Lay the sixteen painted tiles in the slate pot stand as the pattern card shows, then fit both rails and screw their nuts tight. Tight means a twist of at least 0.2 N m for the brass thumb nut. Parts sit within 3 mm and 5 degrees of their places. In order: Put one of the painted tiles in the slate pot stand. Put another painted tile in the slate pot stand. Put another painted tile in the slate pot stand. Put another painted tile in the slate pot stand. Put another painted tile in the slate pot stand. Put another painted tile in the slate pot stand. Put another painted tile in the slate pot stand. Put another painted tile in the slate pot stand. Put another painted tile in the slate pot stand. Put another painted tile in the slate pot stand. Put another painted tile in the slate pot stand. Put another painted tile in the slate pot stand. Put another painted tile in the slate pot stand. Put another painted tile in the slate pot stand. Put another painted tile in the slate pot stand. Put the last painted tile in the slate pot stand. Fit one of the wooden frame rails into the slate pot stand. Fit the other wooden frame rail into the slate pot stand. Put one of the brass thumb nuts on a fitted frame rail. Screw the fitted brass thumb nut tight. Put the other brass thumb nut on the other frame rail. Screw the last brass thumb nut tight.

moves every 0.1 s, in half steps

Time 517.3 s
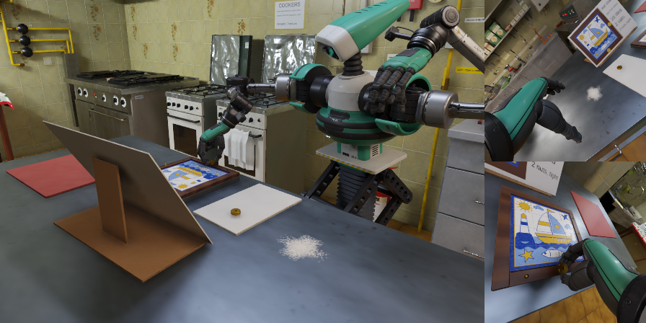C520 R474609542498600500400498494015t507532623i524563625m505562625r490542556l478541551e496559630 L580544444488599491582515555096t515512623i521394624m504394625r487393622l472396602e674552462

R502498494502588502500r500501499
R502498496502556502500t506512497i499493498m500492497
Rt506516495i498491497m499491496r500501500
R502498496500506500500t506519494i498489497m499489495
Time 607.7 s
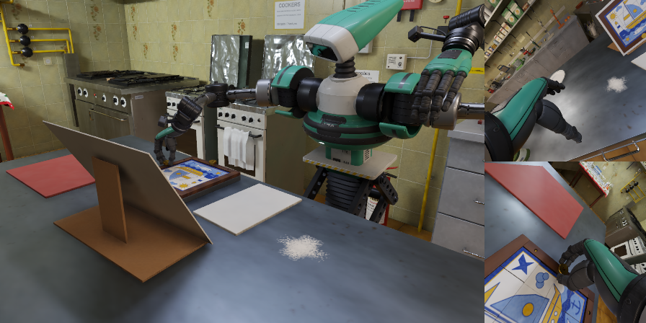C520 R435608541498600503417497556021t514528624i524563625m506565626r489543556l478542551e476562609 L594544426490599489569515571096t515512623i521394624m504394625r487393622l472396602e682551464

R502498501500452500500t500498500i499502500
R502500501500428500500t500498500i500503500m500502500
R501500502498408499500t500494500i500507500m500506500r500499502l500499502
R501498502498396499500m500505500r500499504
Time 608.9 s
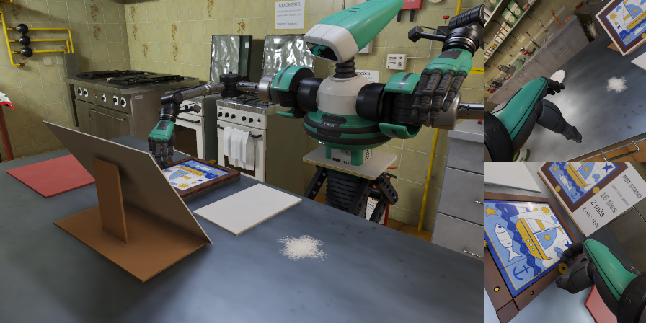C520 R435608542500600499486499401034t515522624i524571625m506571626r490540566l479539559e489556633 L594544426489599489569515571096t515512623i521394624m504394625r487393622l472396602e682551464

R498500499499400498500
R498500499498394499500e451518426
R500500500500390500500
R498496499500388500500
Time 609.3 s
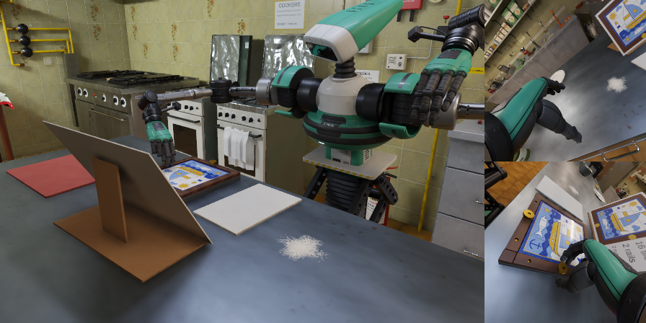C520 R435608542501600498560498420034t515522624i524571625m506571626r490540566l479539560e480560618 L594544426490599489569515571096t515512623i521394624m504394625r487393622l472396602e682551464

R501500498502390499500
R501498498502402499500
R501500498502418499500e480492409
R500498500502450499500
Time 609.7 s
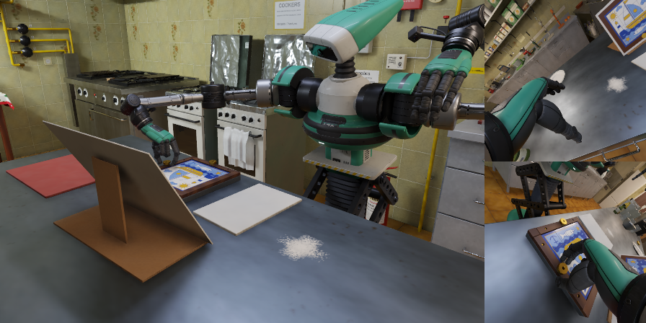C520 R435608542503600499597496475034t515522624i524571625m506571626r490540566l479539560e473561596 L594544426490599489569515571096t515512623i521394624m504394625r487393622l472396602e682551464

hold
R501500502
hold
hold
hold
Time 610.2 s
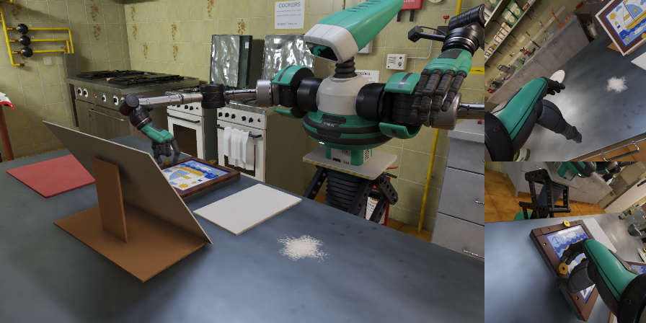C520 R435608542504600500597496478034t515522624i524571625m506571626r490540566l479539560e473561594 L594544426490599489569515571096t515512623i521394624m504394625r487393622l472396602e682551464

R499500502502504501500t500503500i500497500m500496500
R501500504500508500500t500506500i500495500m500494500
R501498504500516500500m500494500
R501498502500526500500t500505500i500495500m500494500
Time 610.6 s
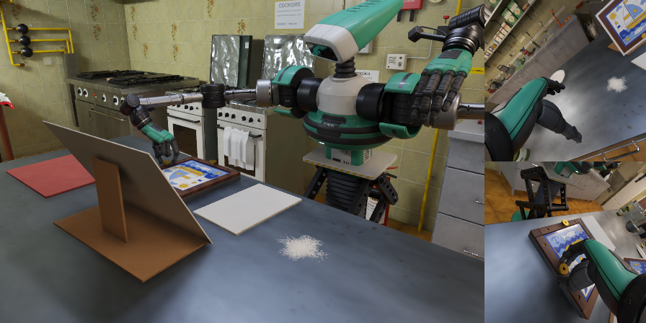C520 R435608542504600501596497471025t515527624i524567625m506566626r490540566l479539560e473561596 L594544426490599489569515571096t515512623i521394624m504394625r487393622l472396602e682551464

R501500502499548502500t500505500i500495500m500499499
R501500502499570502500m500499499
R501500504500592500500t502513496i499495498m500491496r500500499l500500499
R501500502498606499500t503525490i498489496m499483494r500500497l501500497
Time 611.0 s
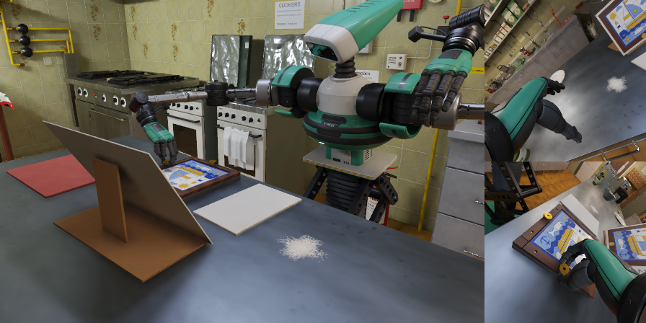C520 R435608543502600500571499430019t514530624i524563625m506566626r490540566l479539560e477561611 L594544426489599489569515571096t515512623i521394624m504394625r487393622l472396602e682551464

R501498502498610499500t505530487i497486495m499481492
R502498501498610499500t504527488r500500497l501501497
R502498501498604501500i497485495m499481492r500500497l501500497
R502498501498596501500t503526490i498486495m499482493
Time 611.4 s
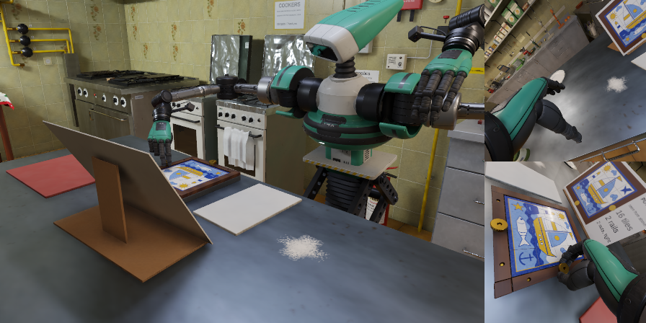C520 R436608542501600499499499400017t515532623i524563625m506565625r490540562l479540556e487557630 L594544426490599489569515571096t515512623i521394624m504394625r487393622l472396602e682551464

R501498498500592500500t502524491m500483493r500500497l500500498
R501498498500588500500t502523492i498487496m500484494r500501497l500500498
R500498500499586502500t501520493i498490497m500487495l500500498
R502498501499588502500t502518493i498492497m500488495r500501498l500501498
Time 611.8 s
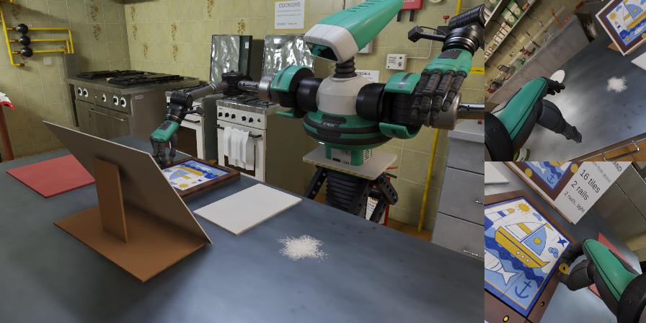C520 R436608542500600499438499422017t515531624i524562625m506564626r490541558l479539553e492555636 L594544426490599489569515571096t515512623i521394624m504394625r487393622l472396602e682551464

R500498500500592500500t501516495i498493498m500490496r500501498
R499498498502598501500t501514496
R499498498502606501500t501516495i498491497m499487495r499501499l500501499
R496498499502612501500r499501499e445524422
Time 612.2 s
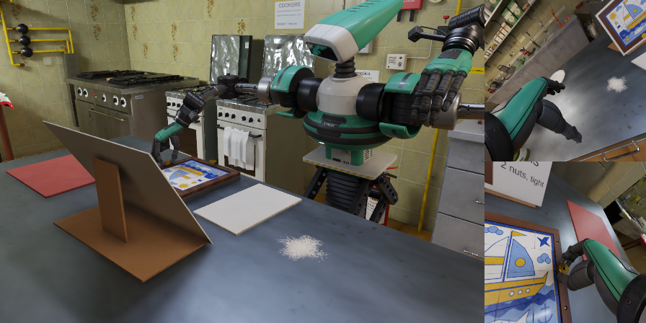C520 R435608542499600500402499483018t515531624i524563625m506564626r490542557l478541552e486558629 L594544426490599489569515571096t515512623i521394624m504394625r487393622l472396602e682551464

R496498499502612501500i498492497m500488495l500501499
R498498501504602501500t502518494r500501499
R499498502504588501500
R501496502502556501500
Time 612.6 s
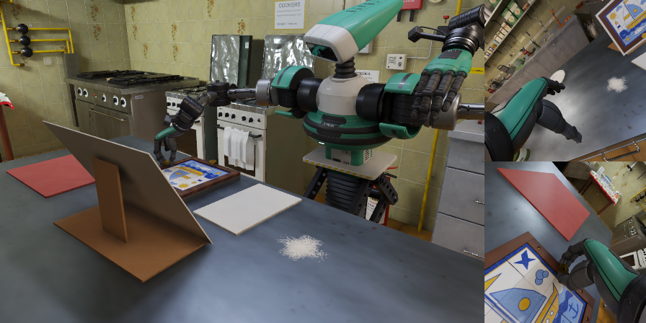C520 R435608541498600501412498548018t515530624i523562625m506563626r490543556l478542551e477562611 L594544426490599489569515571096t515512623i521394624m504394625r487393622l472396602e682551463

R501496502502522501500t501520493
hold
Rt501521493
Rt501518494i499493498m500490496
R501498502501498498500t500507498i500497499m500496498
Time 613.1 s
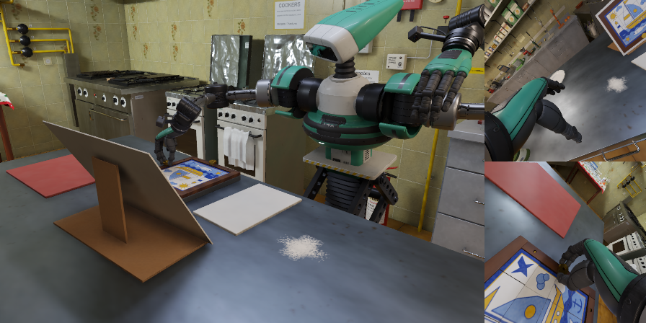C520 R435608541498600502422497562018t515530624i524562625m506563626r490543556l478542551e476563608 L594544426490599489569515571096t515512623i521394624m504394625r487393622l472396602e682551463

R501498502501494498500t500499500i500501500m500501500
R501498502500486500500t500499500
R501498502500478500500t500499500i499502500m500502500
R499498502500456500500t499498500i500502500m500502500
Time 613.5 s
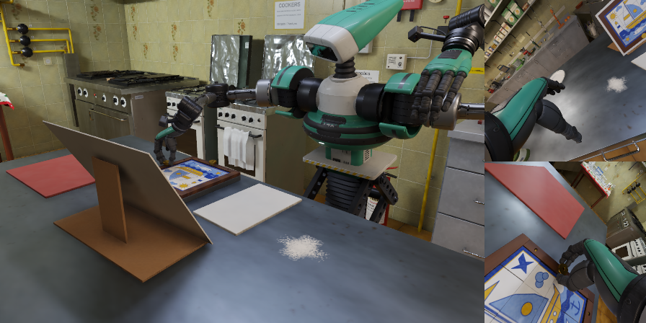C520 R435608542498600502416497555022t516528624i524564625m506565626r490543556l478542551e477563610 L594544426490599489569515571096t515512623i521394624m504394625r487393622l472396602e682551463

R500498500500432500500t499496500i500504500m500505500
R501500502500412500500t499494500i500506500m500506500r500497503l500499501
R503500503498396499500r500498506l501498505
R503500503498390499500t500498500r500499505
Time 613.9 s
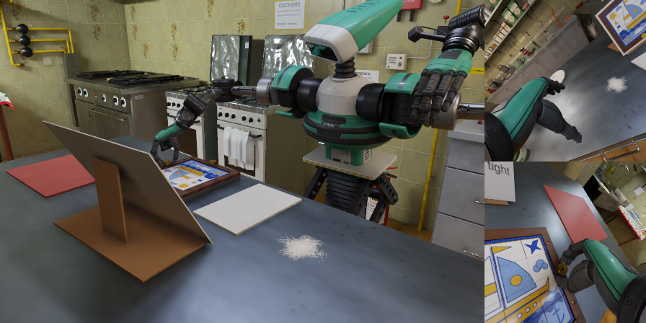C520 R435608542499600502400499496033t515522624i523570625m506571626r490540558l478540552e484559625 L594544426489599489569515571096t515512623i521394624m504394625r487393622l472396602e682551464

R501498502498388501500r500500503
R499498502498394501500r500500502l501499503
R499498502498404499500r500500502
R498498501496410499500r500500502l500499502
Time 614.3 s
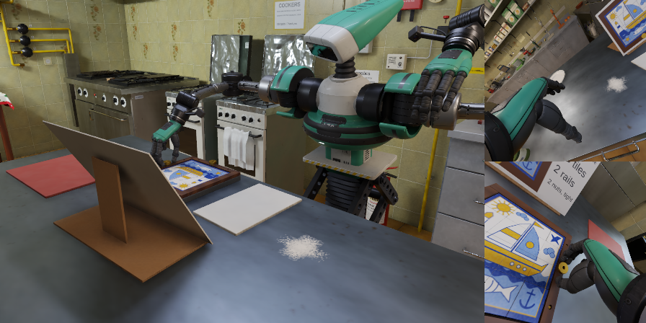C520 R436608542499600501431500427034t515522624i523571625m506572626r490540563l479539557e491555635 L594544426489599489569515571096t515512623i521394624m504394625r487393622l472396602e682551464

R496498501496412501500r500500502l500500502
R498498501498412501500r500500502
R498498499498408499500r500500502
R498500499499402498500
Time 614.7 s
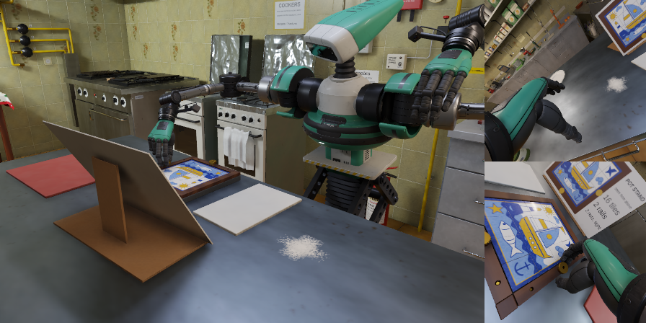C520 R435608543500600499491499400034t515522624i523571625m506572626r490540565l479539559e488557631 L594544426489599489569515571096t515512623i521394624m504394625r487393622l472396602e682551464

R499500498499396498500e450518428
R499500498498390499500l500500501
R499496498500388500500
R500502500502390499500
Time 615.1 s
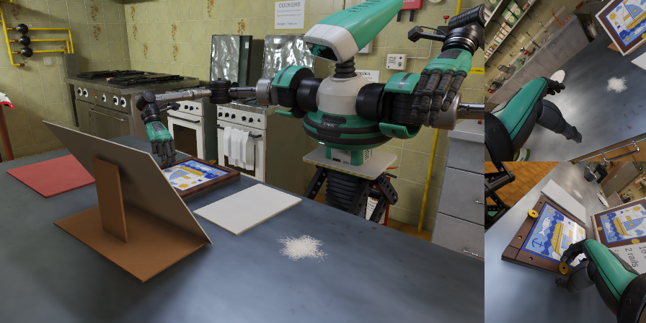C520 R435608543502600499565498424034t515522624i523571625m506572626r490540566l479539560e478561613 L594544426490599489569515571096t515512623i521394624m504394625r487393622l472396602e682551464

R499498498502398499500
R501498498502412501500
R502498499502444501500
hold
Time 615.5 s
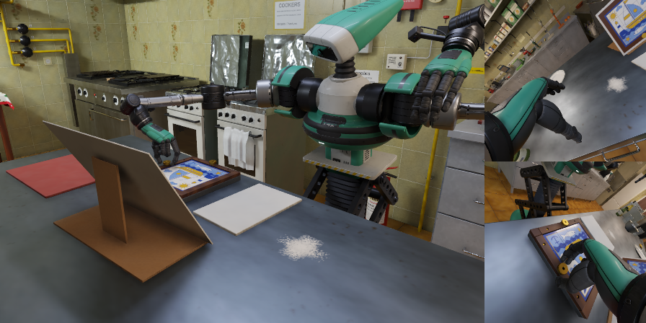C520 R435608542503600499597497476034t515522624i523571625m506572626r490540566l479539560e473562595 L594544426490599489569515571096t515512623i521394624m504394625r487393622l472396602e682551464

R499500502
hold
hold
hold
R500500500500502500500t500505500i500497501m500495500
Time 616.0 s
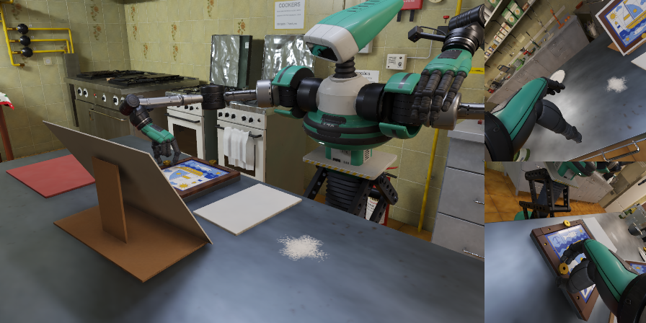C520 R435608542503600500597497477034t515522624i523571625m506572626r490540566l479539560e473562594 L594544426490599489569515571096t515512623i521394624m504394625r487393622l472396602e682551464

R499500502500508500500i500491501m500494500e498492506
R499500502500516500500t500505500i500496500m500494500
R499498502500526500500t500505500i500494500m500494500
R501500502500548500500t500504500i500498499m500499499
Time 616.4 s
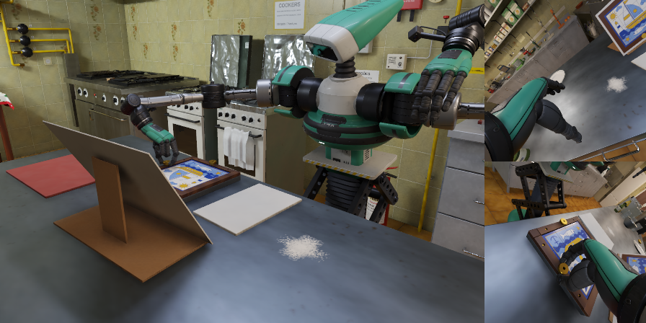C520 R435608542503600500595497469024t515527624i524565626m506567626r490540566l479539560e473561597 L594544426489599489569515571096t515512623i521394624m504394625r487393622l472396602e682551464

R501500502500572500500t500504500
R501500504500592500500t501507498i499495499m500494498l500501499
R501498502498604499500t502516494i499490497m499488496r500500497l501500497
R502498501498610501500t503525490i498485495m499483494
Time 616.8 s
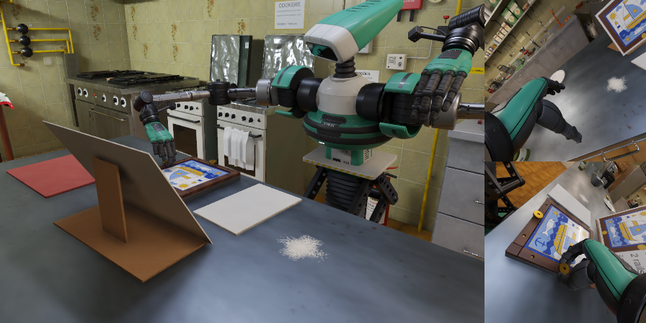C520 R435608543502600500564499423019t515531624i524564626m507566626r490540566l478539559e479561616 L594544426490599489569515571096t515512623i521394624m504394625r487393622l472396602e682551464

R502498501498612501500m499484493r500500497l501501497
R500498500498606501500i497486495r500500497l501500497
R500498500498598499500
R500498500498592499500m500486494r500500497l500500498
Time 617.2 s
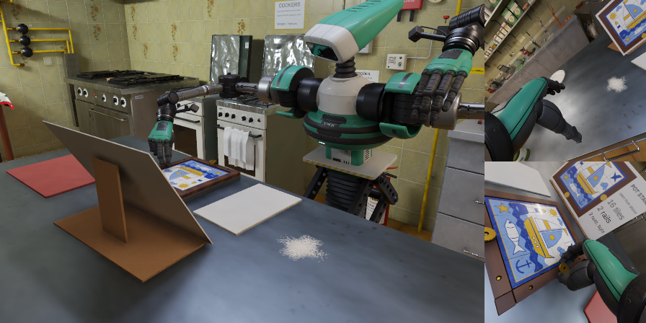C520 R436609542501600499481499402017t515532624i524562625m506564625r490540561l479539555e489556633 L595544426489599489569515571096t515512623i521394624m504394625r487393622l472396602e682551464

R500498500499586502500t503522492i498488496m500486495r500500497l500500498
R500498500499586502500t503521492i498489496m500487495l500500498
R500498500500588500500t503519493r500501497l500501498
R499498498500590500500t502518494i498490497m499488495
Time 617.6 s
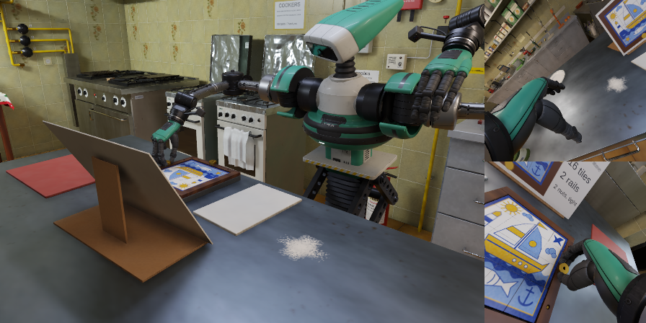C520 R436609542499600499426499433017t515532624i524562625m507565626r490540558l479539553e491554635 L594544426490599489569515571096t515512623i521394624m504394625r487393622l472396602e682551464

R499498498502598501500t502517494
R499498498502606501500i498491497m499489496r499501499l500501499
R496498499500612500500e446524420
R496498499500612500500r500501499l500501499
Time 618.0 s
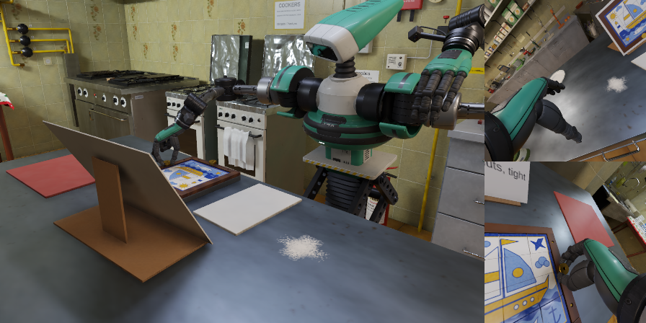C520 R435608541499600500400499504017t515531624i524562625m506564625r490542556l478541551e483559624 L594544426490599489569515571096t515512623i521394624m504394625r487393622l472396602e682551464

R498496501502602501500t502520494i498490497r500502499
R499498502504588499500t502522493
R499498502502556499500m500490496
R499498502502522501500t502519493i498492497m500491496
